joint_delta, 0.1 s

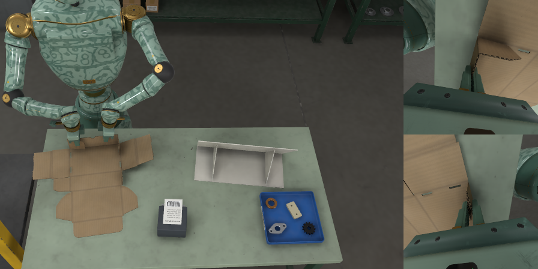R joints 44 20 -62 99 87 -125 17, 407 -79 56, 0 -1 -100, -100 1 0, 9. L joints 90 22 -122 101 93 -53 7, 403 52 56, 0 -21 -98, 100 0 0, 3. Torso joints 370. Base. Camera 1564 184 1699, -56 16 -81, 18 98 7

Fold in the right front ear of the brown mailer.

R502499501499505500499491 L499497500497504499498497 B500500500
